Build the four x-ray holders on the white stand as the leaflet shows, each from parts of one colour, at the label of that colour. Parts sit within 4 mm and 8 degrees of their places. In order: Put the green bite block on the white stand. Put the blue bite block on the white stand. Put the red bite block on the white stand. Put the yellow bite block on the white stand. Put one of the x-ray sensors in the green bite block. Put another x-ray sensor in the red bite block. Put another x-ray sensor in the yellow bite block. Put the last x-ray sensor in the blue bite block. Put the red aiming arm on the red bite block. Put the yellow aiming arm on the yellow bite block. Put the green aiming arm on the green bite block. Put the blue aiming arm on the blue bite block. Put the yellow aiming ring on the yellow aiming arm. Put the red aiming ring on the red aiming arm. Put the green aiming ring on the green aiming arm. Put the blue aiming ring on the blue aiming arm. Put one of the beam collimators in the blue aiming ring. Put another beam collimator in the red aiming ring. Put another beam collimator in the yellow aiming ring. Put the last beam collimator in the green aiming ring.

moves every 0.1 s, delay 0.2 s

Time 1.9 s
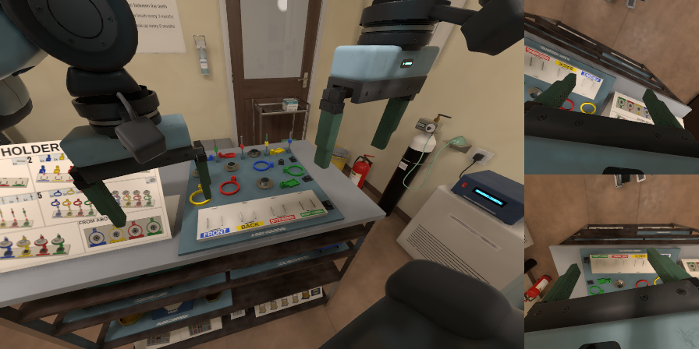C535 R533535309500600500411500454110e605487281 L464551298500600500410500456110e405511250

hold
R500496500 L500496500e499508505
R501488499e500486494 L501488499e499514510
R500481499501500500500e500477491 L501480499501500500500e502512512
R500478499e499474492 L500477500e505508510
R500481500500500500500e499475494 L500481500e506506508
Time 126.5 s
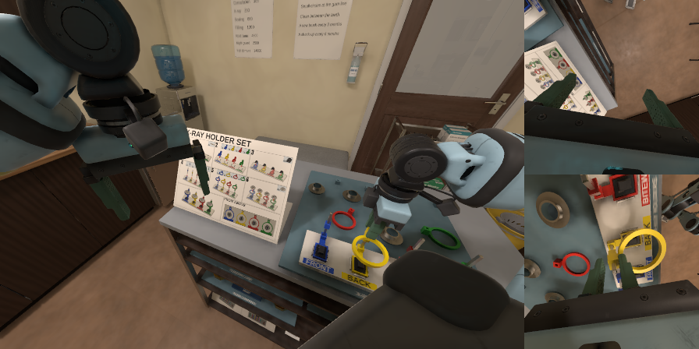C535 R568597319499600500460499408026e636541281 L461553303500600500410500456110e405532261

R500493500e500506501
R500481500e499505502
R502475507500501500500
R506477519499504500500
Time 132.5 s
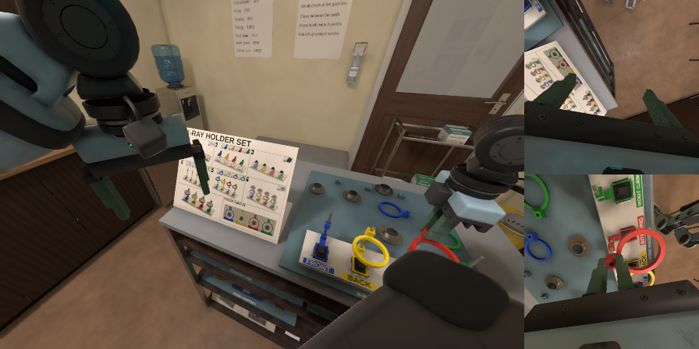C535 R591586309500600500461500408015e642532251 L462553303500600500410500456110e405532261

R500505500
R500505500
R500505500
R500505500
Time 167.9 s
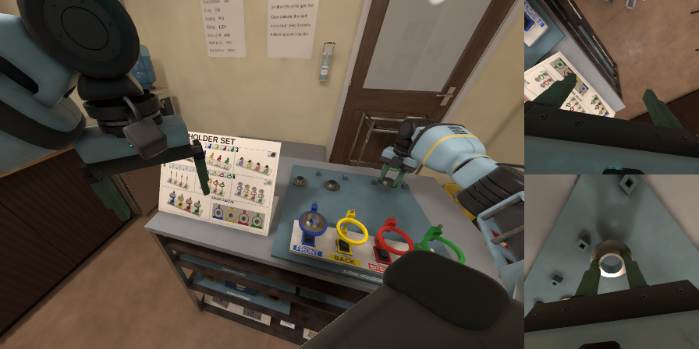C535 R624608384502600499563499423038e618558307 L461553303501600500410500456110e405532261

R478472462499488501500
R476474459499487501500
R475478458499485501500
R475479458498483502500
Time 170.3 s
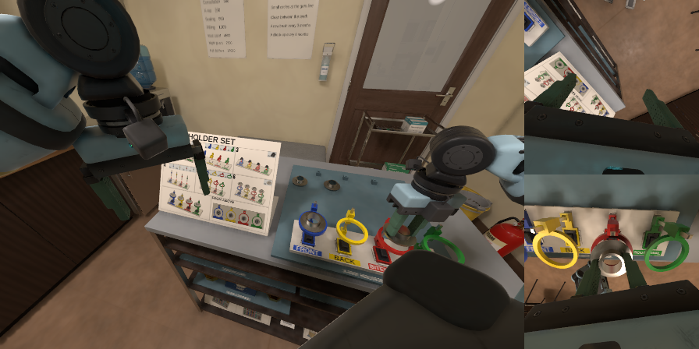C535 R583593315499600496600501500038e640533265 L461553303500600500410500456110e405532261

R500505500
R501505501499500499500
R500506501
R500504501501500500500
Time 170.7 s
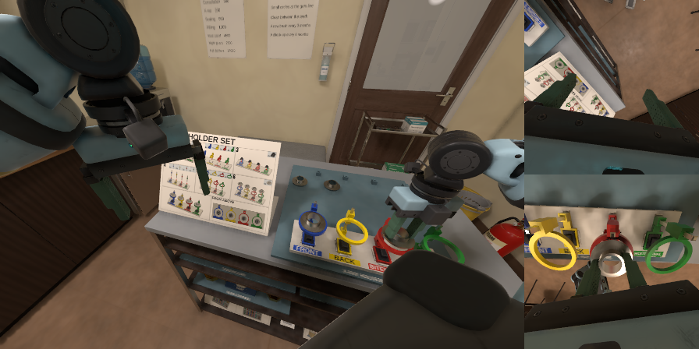C535 R583595315499600495600501500038e640533266 L461553303500600500410500456110e405532261

R500502501503499500500
R500502501504500499500
R500503500506500498500
R500503499506500498500
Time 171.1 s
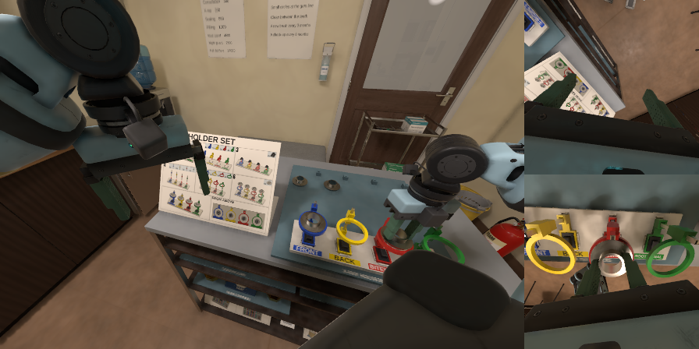C535 R583596315500600499600500500038e640533265 L461553303500600500410500456110e405532261

R500503499505500499500
R500502500503500500500
hold
hold
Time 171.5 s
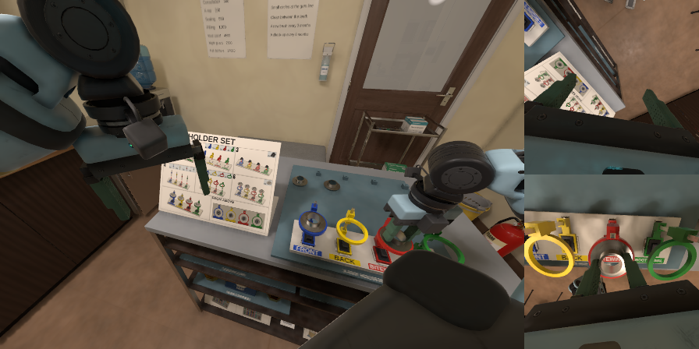C535 R583597315502600506600498500038e641532263 L461553303500600500410500456110e405532261

hold
R500500500501500500511
hold
hold
hold
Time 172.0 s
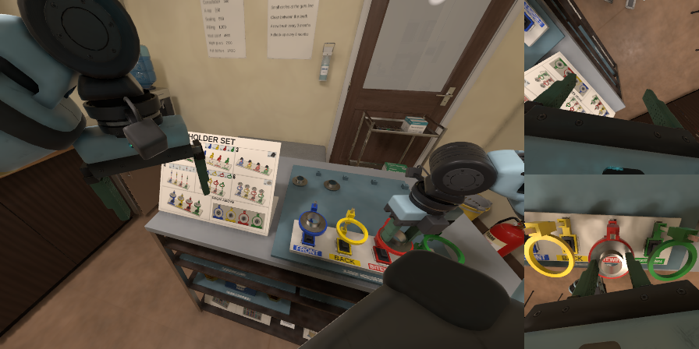C535 R583597315502600507600498500049e641531262 L461553303500600500410500456110e405532261

hold
R500491500
R500480501e501505499
R499477513499501500500e499509513
R497479530499502500506
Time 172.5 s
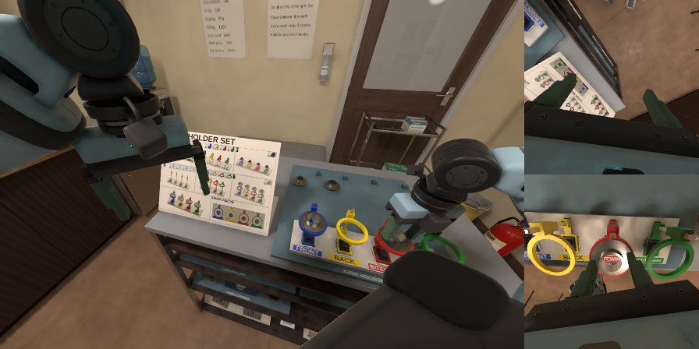C535 R583593315502600507600498500049e641532262 L461553303500600500410500456110e405532261

R496488543499503500500
R495498548498504500500
R495504549498505500500
R495507549499505500500
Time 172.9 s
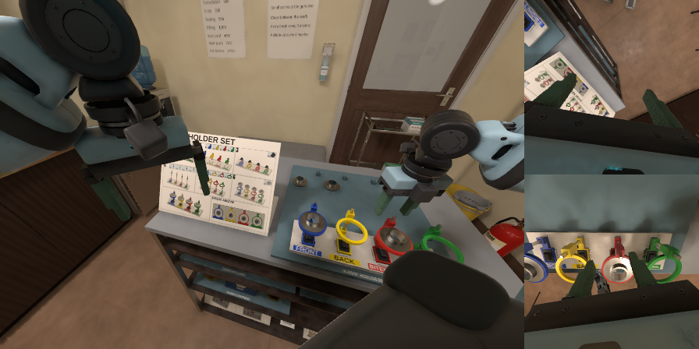C535 R581588332502600505600498495055e638539278 L461553303500600500410500456110e405532261

R495509548500505500500
R495511548500505500500
R495514548499505500500
R495516547499505500500
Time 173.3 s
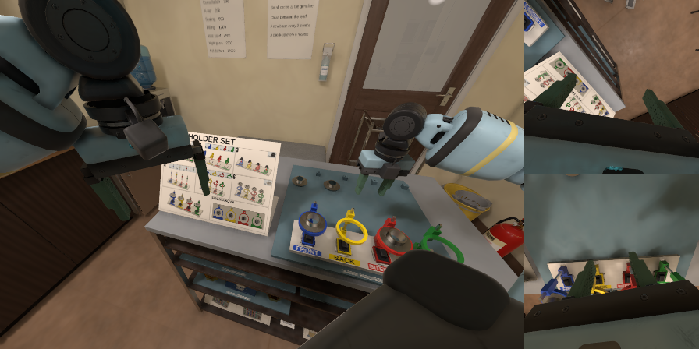C535 R579591353501600503599499487055e629551295 L461553303500600500410500456110e405532261

R495518546500505499500
R495520546501505499500
R496523545500504500500e469512525
R496525543500504500500
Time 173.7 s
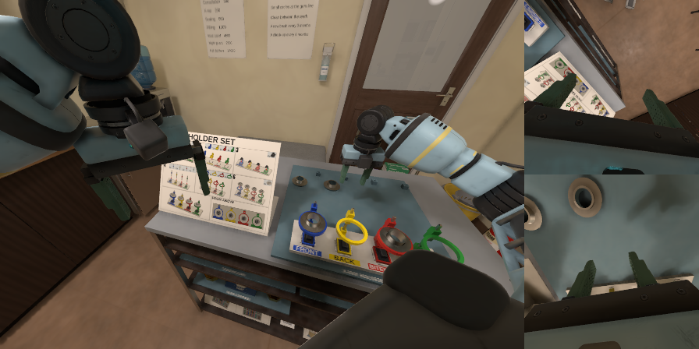C535 R577599374502600500598498480055e615561309 L461553303500600500410500456110e405532261

R496524538501503500500
R497523532501502500500
R498520525
R499515518501501499500
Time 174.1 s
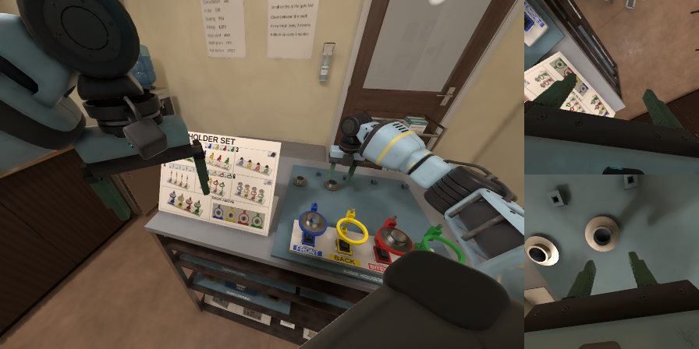C535 R576610390501600499597499475055e601564319 L461553303500600500410500456110e405532261

R500509510
hold
R501500501
hold
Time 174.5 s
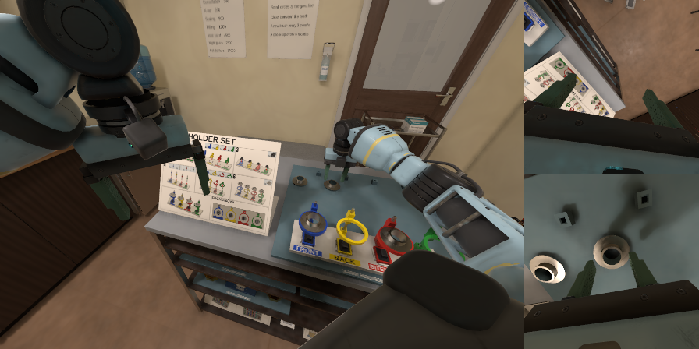C535 R575614395501600499597498474055e596565321 L461553303500600500410500456110e405532261

hold
R500503500
R500507500
R501510500
R501511500
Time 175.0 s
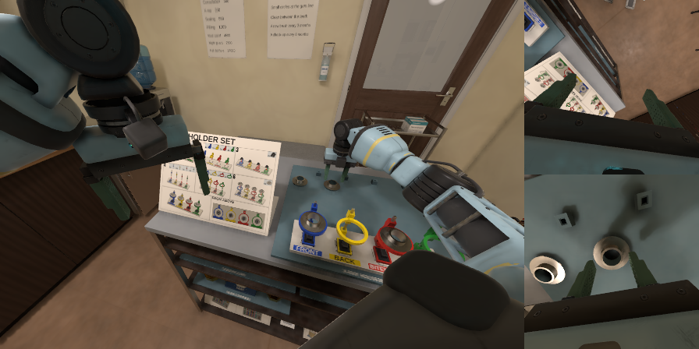C535 R575615395502600500597498474055e596566321 L461553303500600500410500456110e405532261

R500510500
R499508500
R500505500
R500502500
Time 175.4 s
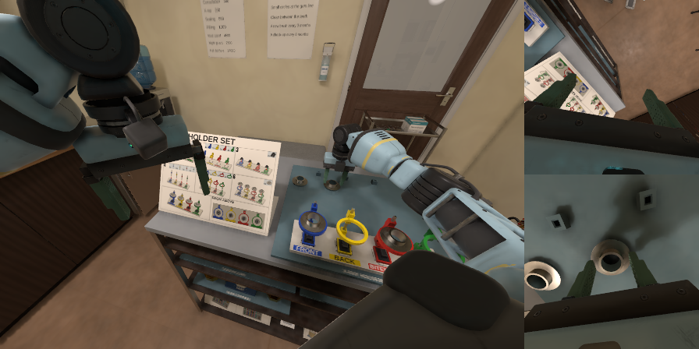C535 R576620395502600500597498474055e595567321 L461553303500600500410500456110e405532261

hold
R500500500500500501476
hold
hold
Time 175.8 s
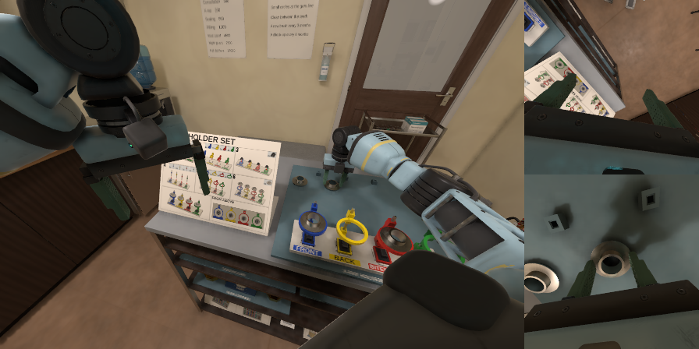C535 R575620395501600500597499474055e595568321 L461553303500600500410500456110e405532261

hold
hold
hold
R500500500500500499492
hold
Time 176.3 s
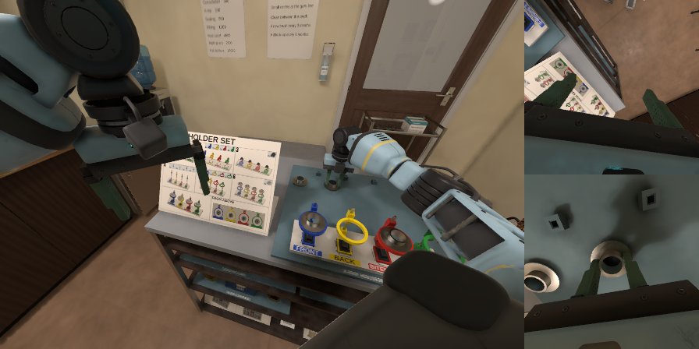C535 R576620395501600500597499474038e596568321 L461553303500600500410500456110e405532261

hold
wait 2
R500488499
R499475497500498500500
R497463489500495501500
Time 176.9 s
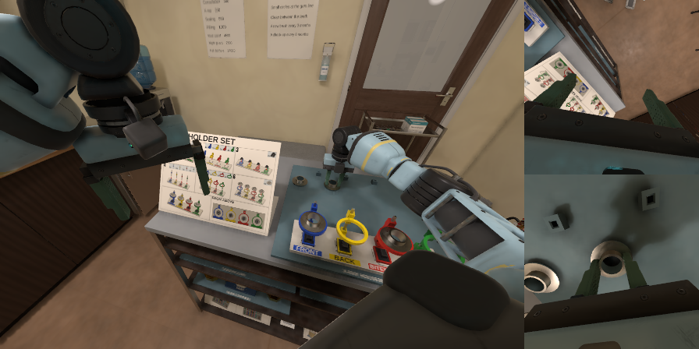C535 R576620395502600500597498474038e596567321 L461553303500600500410500456110e405532261

R495459478500492501500
R493461468500489501500
R492466462499487501500
R491471457498486501500
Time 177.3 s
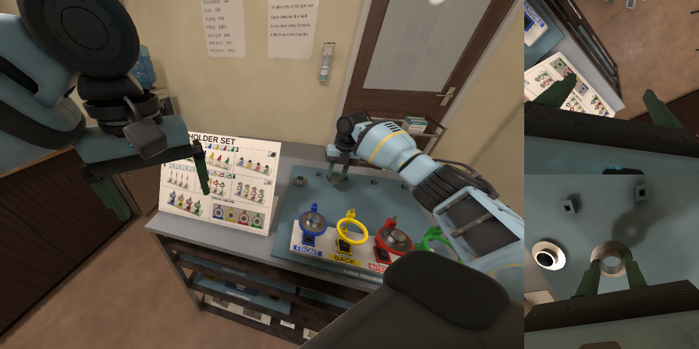C535 R574604388501600501599500483038e604562317 L461553303501600500410500456110e405532261

R490475454498485501500e525488483
R489479452498485501500
R489482451498484501500
R489485450498484501500
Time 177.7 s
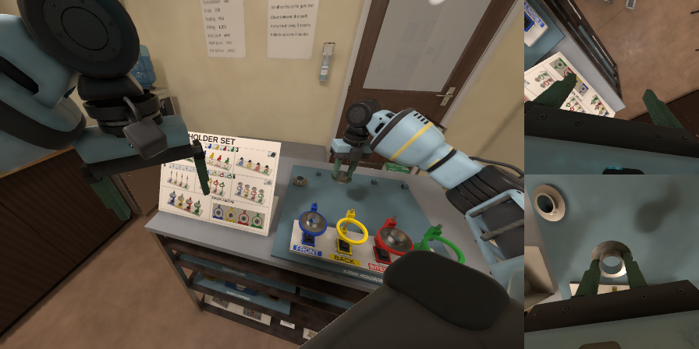C535 R569592369500600500600500505038e615558310 L461553303501600500410501456110e405532261

R489487450498484501500
R489489449498484501500
R489491448498485500500
R489495448498487500500
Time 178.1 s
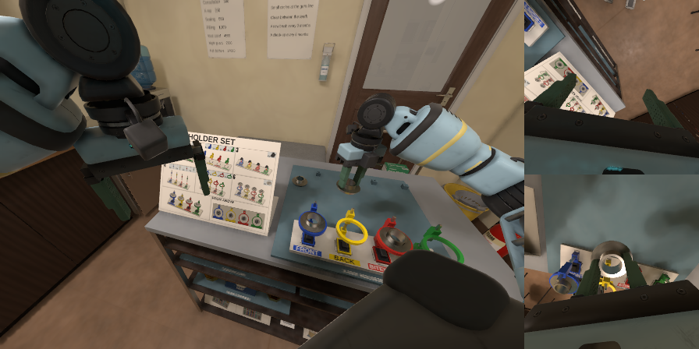C535 R564585348499600498596502529038e623554303 L461553303501600500410500456110e405533261

R489499451499489501500
R492510463499492501500
R495521476498495501500
R497524489
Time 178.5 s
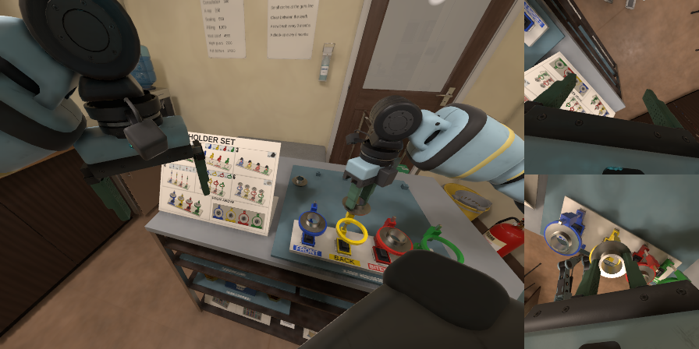C535 R559584326499600497589502546038e628551297 L461553303501600500410501456110e405533261

R499520497
R500511500500500500500
hold
hold
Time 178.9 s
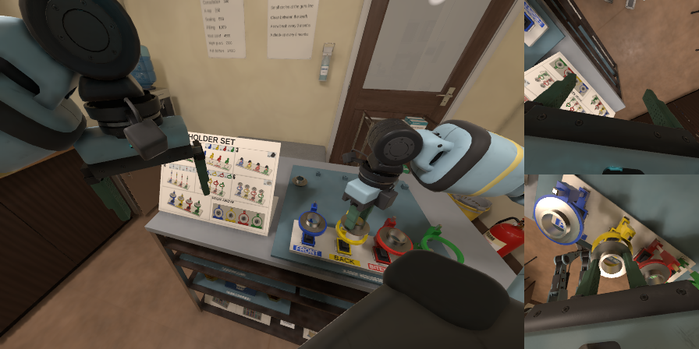C535 R558593322499600495587503549038e629550295 L461553303500600500410500456110e405532261

R500500500
R500502500
R499504500
R499505500
R500505500
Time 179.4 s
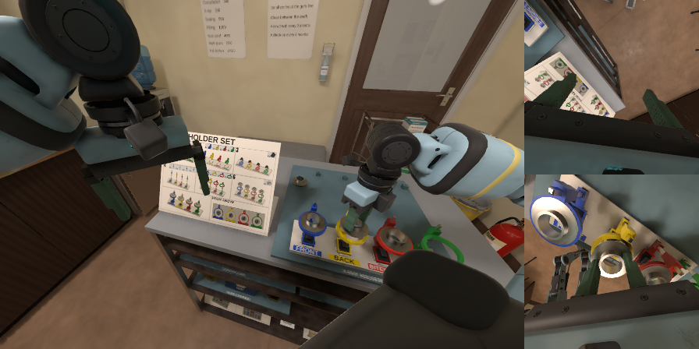C535 R558594322499600495587503549038e629551295 L461553303500600500410500456110e405532261

R500504501
R500502501502500499500
R500502501504500499500
R500502501505500499500
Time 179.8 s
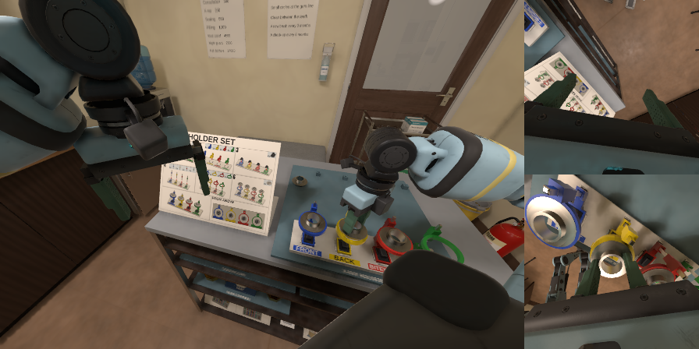C535 R558596322499600496587503549038e629551295 L461553303500600500410500456110e405532261

R500503500506500498500
R500503499506500498500
R500503500504500499500
hold
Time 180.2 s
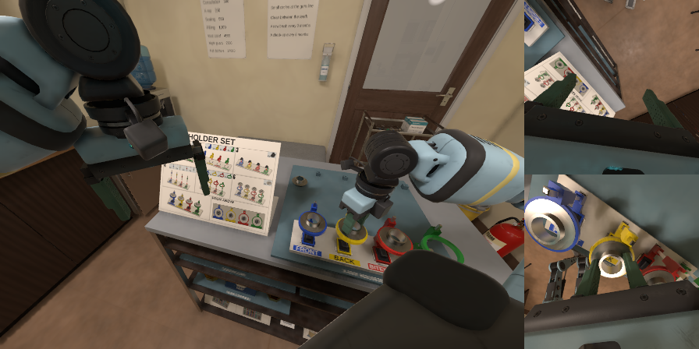C535 R558597322502600504587497549038e630551294 L461553303500600500410500456110e405532261

R500501500501500500500
R500500500
hold
hold
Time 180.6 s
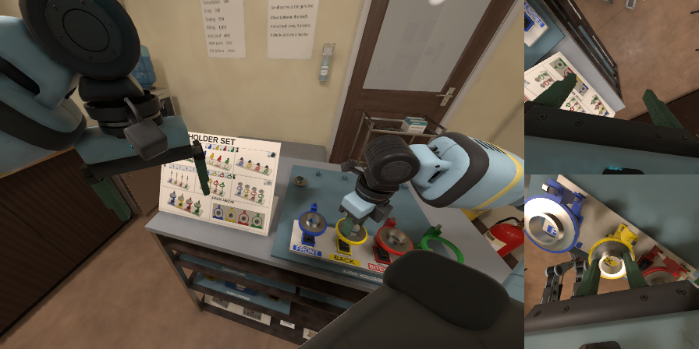C535 R558598322502600507587495549038e630550294 L461553303500600500410500456110e405532261

R500500500500500500511
hold
hold
hold
R500494500
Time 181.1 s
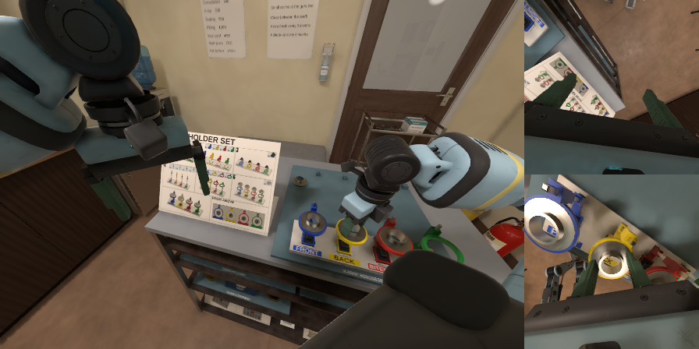C535 R558598322502600507587495549049e630550294 L461553303500600500410500456110e405532261

R500482500
R499474507500501500500
R496474520499503500500
R493483534499505500506
